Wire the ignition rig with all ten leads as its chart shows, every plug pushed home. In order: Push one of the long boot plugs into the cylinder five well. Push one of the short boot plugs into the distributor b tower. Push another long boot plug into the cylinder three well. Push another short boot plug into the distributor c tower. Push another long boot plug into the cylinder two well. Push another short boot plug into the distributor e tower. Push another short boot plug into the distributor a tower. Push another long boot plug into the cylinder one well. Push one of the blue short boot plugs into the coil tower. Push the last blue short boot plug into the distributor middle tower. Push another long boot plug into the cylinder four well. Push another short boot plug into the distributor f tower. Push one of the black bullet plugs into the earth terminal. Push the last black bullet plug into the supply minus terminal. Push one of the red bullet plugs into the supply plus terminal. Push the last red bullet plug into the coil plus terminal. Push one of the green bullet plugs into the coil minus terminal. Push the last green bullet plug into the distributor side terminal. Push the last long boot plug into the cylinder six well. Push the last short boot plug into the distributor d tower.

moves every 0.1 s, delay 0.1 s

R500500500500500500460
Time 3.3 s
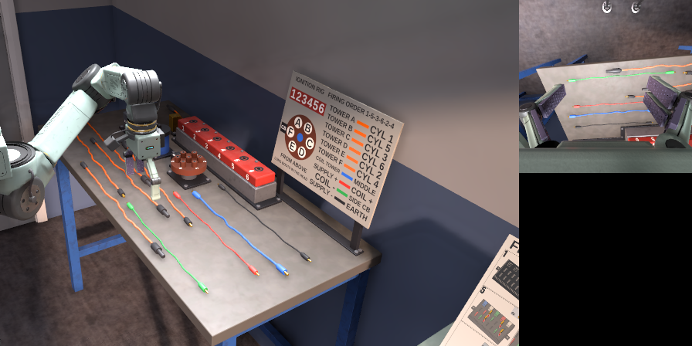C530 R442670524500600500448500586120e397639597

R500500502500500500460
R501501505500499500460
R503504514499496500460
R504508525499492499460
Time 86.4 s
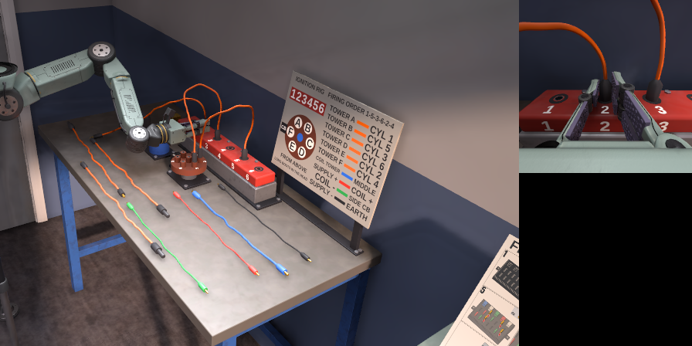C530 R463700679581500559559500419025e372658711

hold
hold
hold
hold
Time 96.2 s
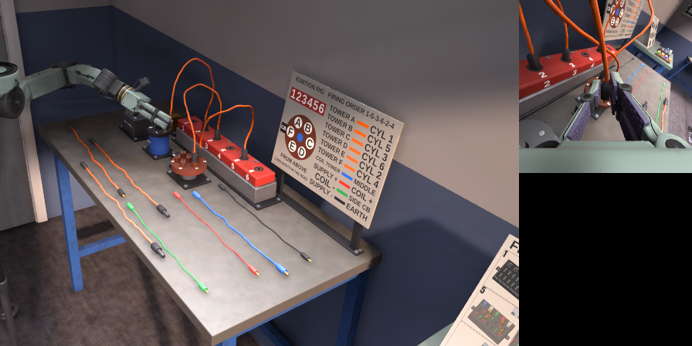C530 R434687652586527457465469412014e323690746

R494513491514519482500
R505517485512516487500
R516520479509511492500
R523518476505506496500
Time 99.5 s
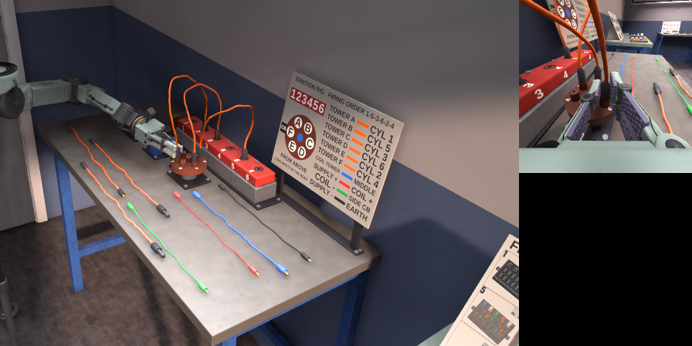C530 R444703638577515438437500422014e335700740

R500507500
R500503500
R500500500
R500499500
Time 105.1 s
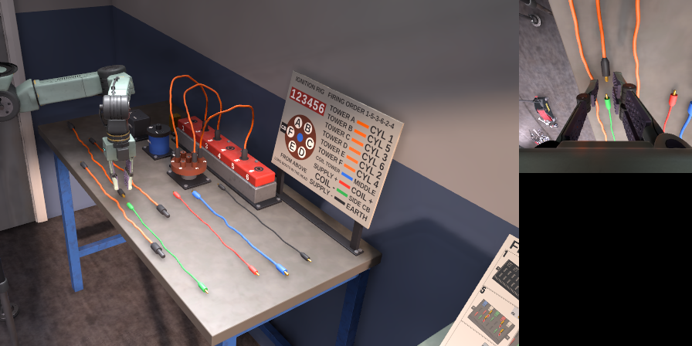C530 R409716601500600500589500546024e386668688

R493517514500492501500
R493518512501495500500
R495515508501498500500
R497510504
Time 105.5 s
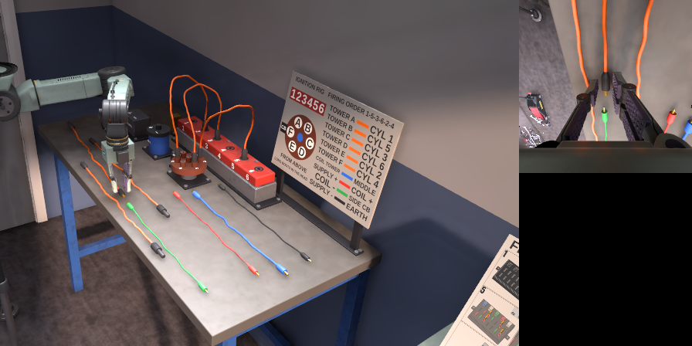C530 R406723607500600501584500554024e385672693

R499506502
R500502501
hold
hold
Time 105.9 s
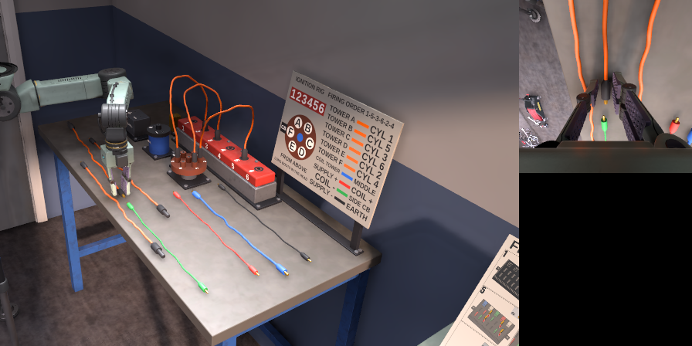C530 R406725607499600501584500554024e385673694

R500500500500500500476
hold
hold
hold
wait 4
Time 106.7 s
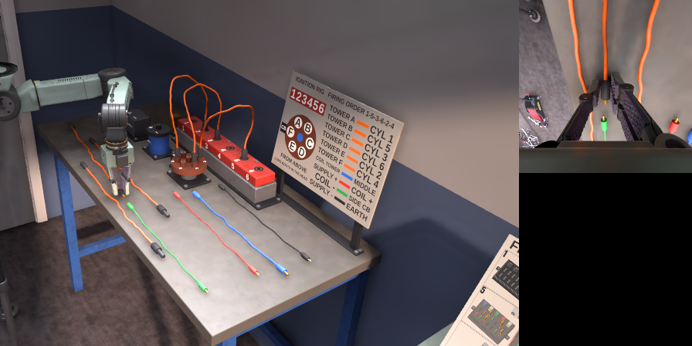C530 R406725607499600501584500554015e385673694

hold
hold
hold
hold
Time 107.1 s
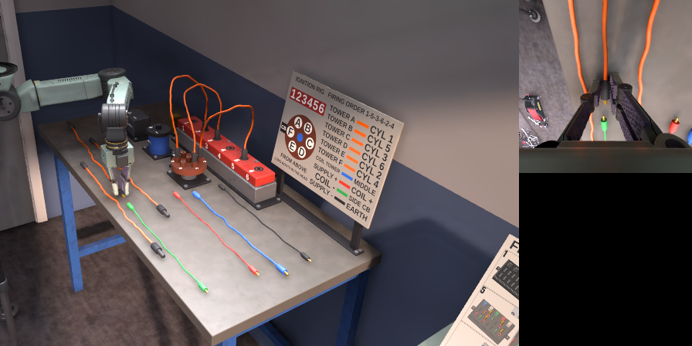C530 R406725607499600501584500554014e385673694

R500496500
R500491500e499492501
R500480502500501499500e498486501
R502471507502504497500e497482502
R504471520506513494500e493476508
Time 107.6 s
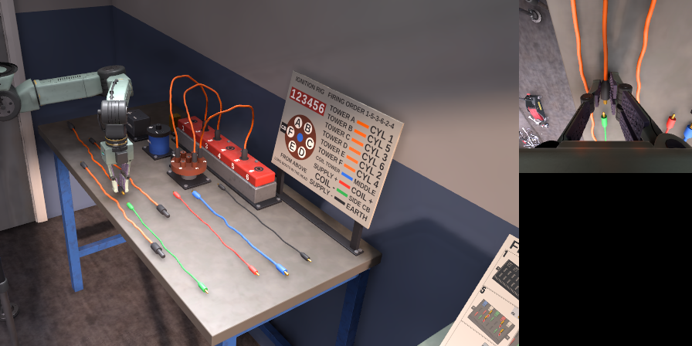C530 R406719608501600501585499553014e384668695

R506476532511521491500e486461514
R508483541514525490500e482462518
R509486543515525490500e482473519
R510486541515525489500e481481523
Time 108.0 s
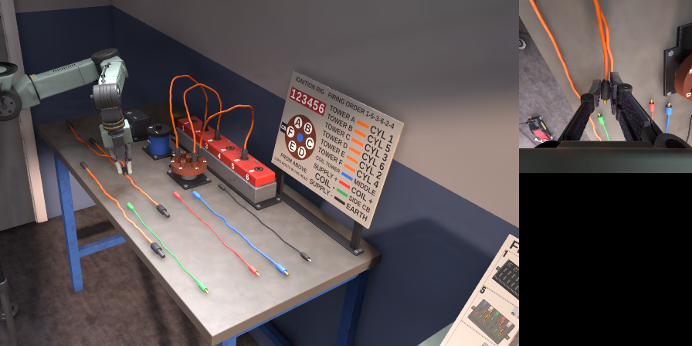C530 R408710622515598515595481524014e377655702

R511483538514525486500e478482525
R512482534513526483500e475485528
R514482530512526482500e475495531
R516483524511526481500e474500531
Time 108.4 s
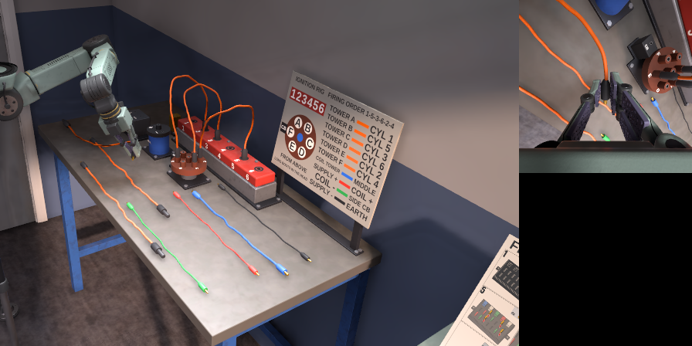C530 R413703637542588523591461484014e367650713

R517485520511525480500
R517488515512525481500
R517491511513525482500
R518494508514524482500
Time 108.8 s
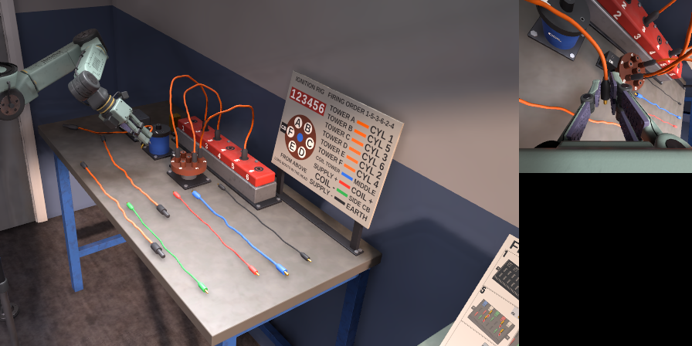C530 R420697645571569515564446446014e355650725

R518495506515523482500
R517497504516521482500
R516498503517520482500
R516500502517518482500e486502509
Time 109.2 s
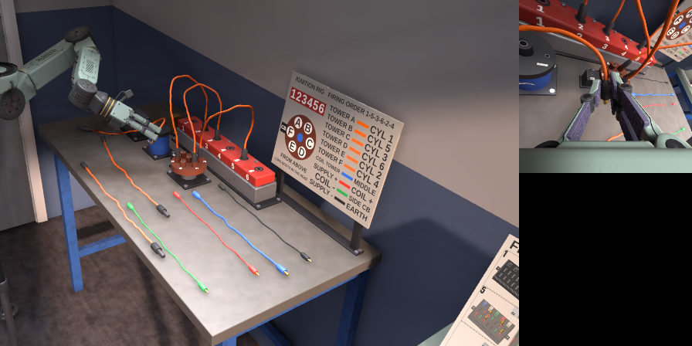C530 R427695648589546503529450418014e346651732

R516501501517515481500e492503507
R515502500518513481500e498507504
R513503500519511481500e502510503
R513503500519509481500e506511501
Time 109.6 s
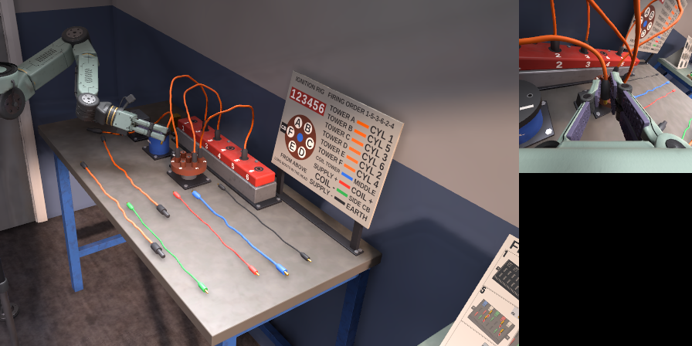C530 R434696648597522492499471404014e345654734

R515503499519508481500e509512498
R524505497515506485500e515513493
R533507496510503490500e520513490
R537506494505501495500e521509489
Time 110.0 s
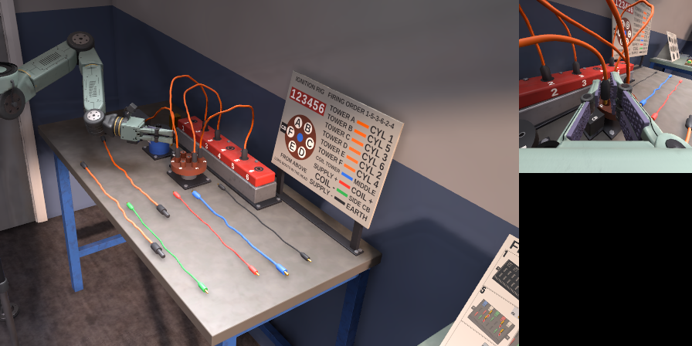C530 R442697648599502486486497401014e351659732

R533504494502501498500e518506488
R524501496
R516500497
R510500498
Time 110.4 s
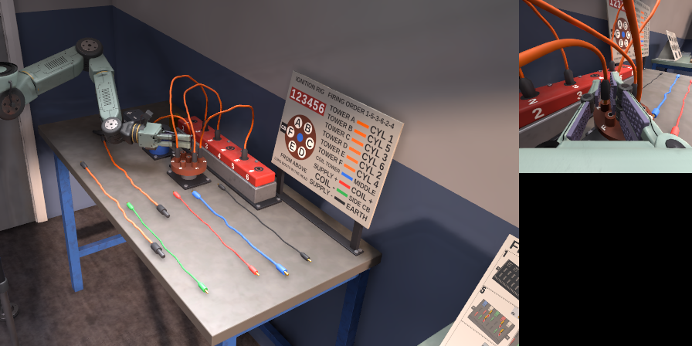C530 R454699646599499484484501401014e357661728

R506500499
hold
hold
hold
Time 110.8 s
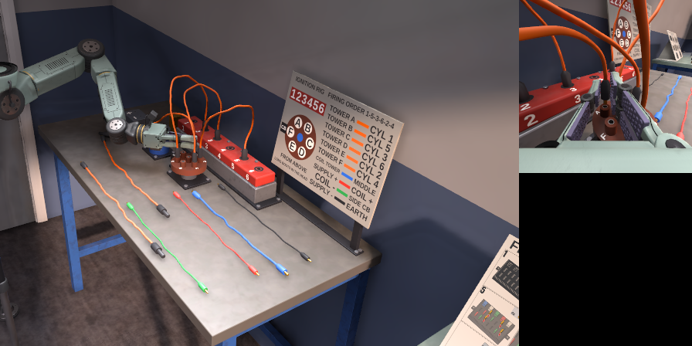C530 R456699646599499485485500401014e357661727

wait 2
R500501500
R500503500499500500500
R500506500
R500507500
R500507500
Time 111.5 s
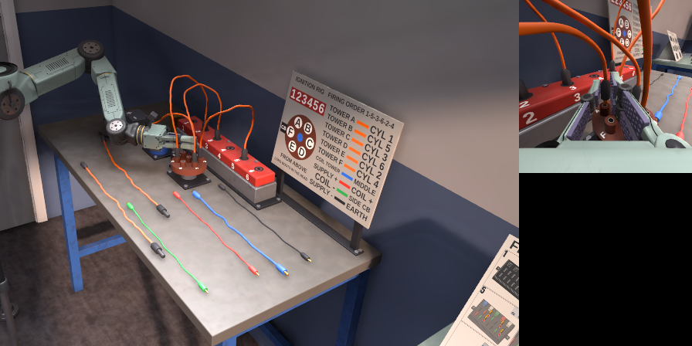C530 R456701646599499485485499401014e358663728

R500507500
R500506499500500500500
hold
hold
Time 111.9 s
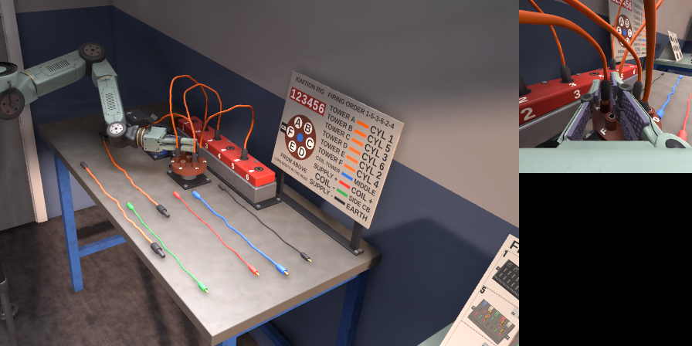C530 R456702646599498485485499401014e358665728

hold
R500505500
R500510500
R500513500
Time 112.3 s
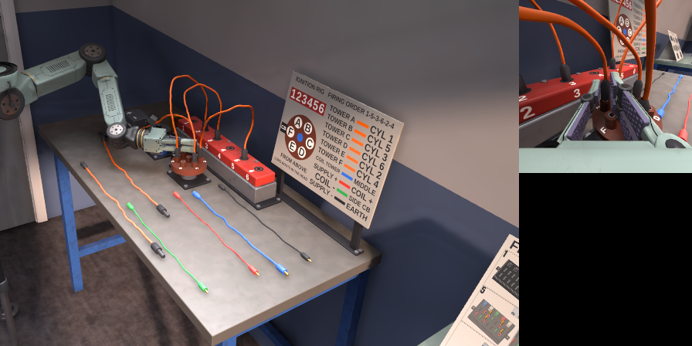C530 R456703646599497485485500401014e359666728

R500515499
R500515499
hold
hold
R500507500
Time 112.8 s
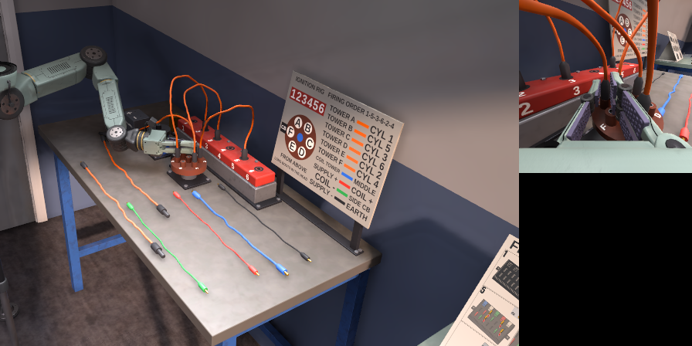C530 R456704646599497485485499401014e359668728

R500503500
R500500500
R500499499
R500498499
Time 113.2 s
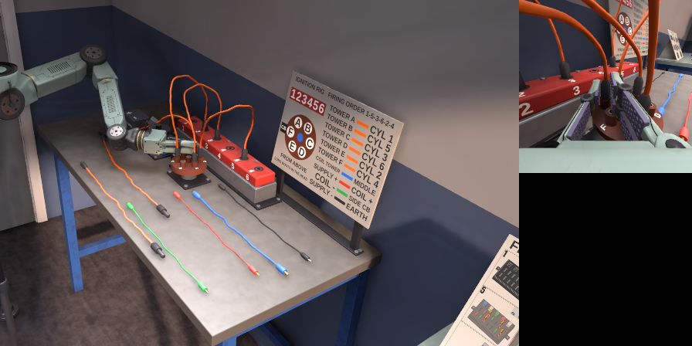C530 R456704646599499485485499401014e358666728

hold
hold
R500499500500500500510
R500500500500500500509
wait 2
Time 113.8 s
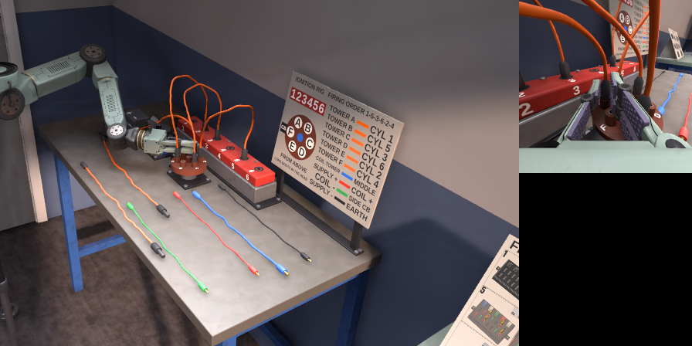C530 R456704646599499485485499401014e358666728

hold
hold
hold
hold
R500500500
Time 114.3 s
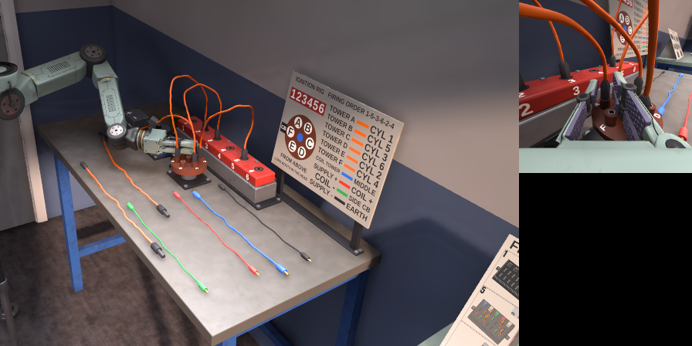C530 R456704646599499485485499401024e358666728

Re501497498
Re502489496
Re504482492
Re506478488
R498499500e503483492
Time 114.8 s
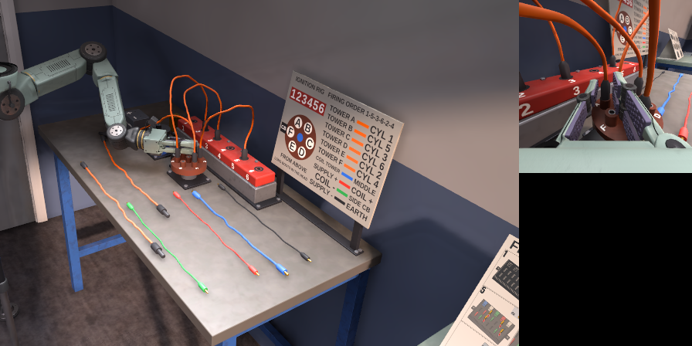C530 R456704646599499485485499401024e360660725

R496497501e499494498
R489496502500500500500e493499506
R480496504
R468496505499501501500
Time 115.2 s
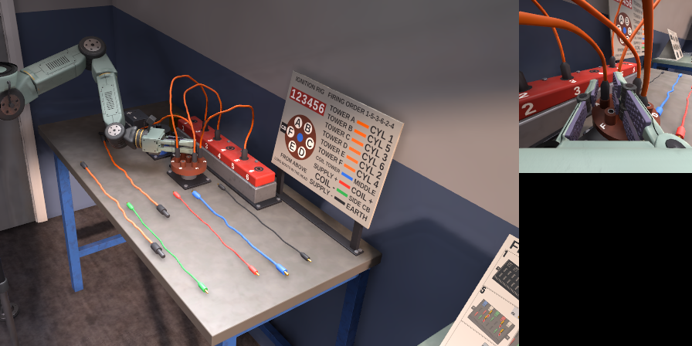C530 R453703646599499485485499401024e357658726

R459495506497504502500e473488517
R457494506493508505500e463478519
R465494504489513510500
R471494502486516513500
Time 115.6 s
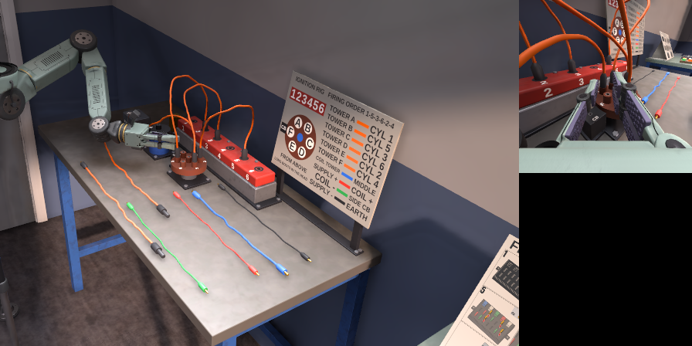C530 R437701648597503477477491403024e343650733

R475495502485516515500
R477495502485516516500
R478495502486515517500
R478495504487515519500
